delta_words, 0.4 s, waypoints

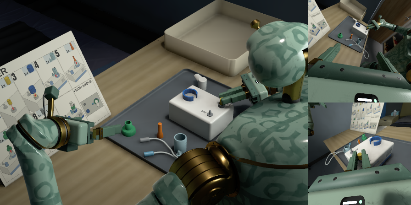R 189 941 1247, -96 22 -18, -19 0 98, 14. L -155 771 926, 54 46 70, 84 -21 -51, 110. Base. Camera 1053, -2 61 79, 100 2 0

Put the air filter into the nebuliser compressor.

R right 1 down 5 away 1 close 14 L right 0 B500500500
